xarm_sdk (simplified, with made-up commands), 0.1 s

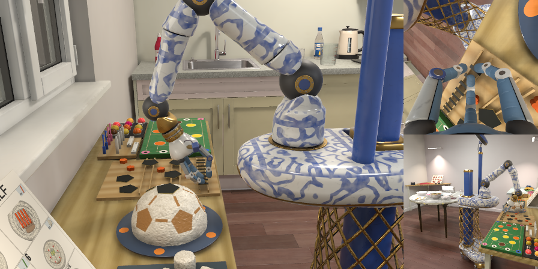R 323 -57 45, -51 -1 -86, 86 1 -51, 17, tips 0 -16 147, 14 8 146, -14 8 147. Base. Camera 352 1041 536, -2 -95 -31, -100 3 -2
arm.set_servo_cartesian([323.3, -56.7, 44.9, -149.1, 0.1, 90.5])
arm.set_gripper_position(101)
arm.move_thumb(0.0, -16.3, 146.9)
arm.move_index(14.2, 8.1, 146.5)
arm.move_middle(-14.4, 8.4, 146.9)
base.move(0.0, 0.0, 0.0)

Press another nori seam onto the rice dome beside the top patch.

arm.set_servo_cartesian([323.4, -56.7, 42.8, -149.1, 0.0, 90.6])
arm.set_gripper_position(87)
arm.move_thumb(0.0, -13.3, 146.9)
arm.move_index(12.3, 7.1, 146.5)
arm.move_middle(-12.0, 7.0, 146.9)
base.move(0.0, 0.1, 0.0)
